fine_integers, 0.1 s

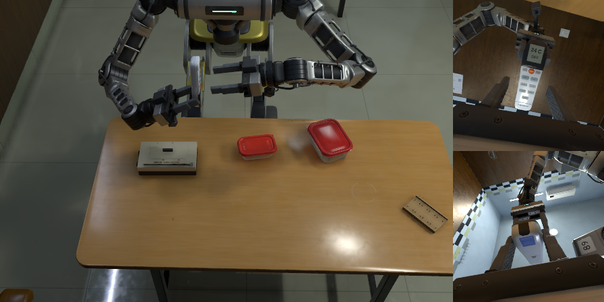R 420 -66 803, 0 88 47, -100 0 -1, 48. L 418 -6 858, -1 -98 -18, 100 -1 0, 68. Base. Camera 1401 80 1755, -63 -4 -77, -5 100 -1
42029,-6563,80318,-8494,8395,13938,4840,41781,-554,85783,13439,13350,-11247,6811,0,0,0

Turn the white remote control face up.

41921,-6462,80418,-8514,8385,13939,3839,41765,-530,85775,13435,13355,-11251,6754,1,3,1
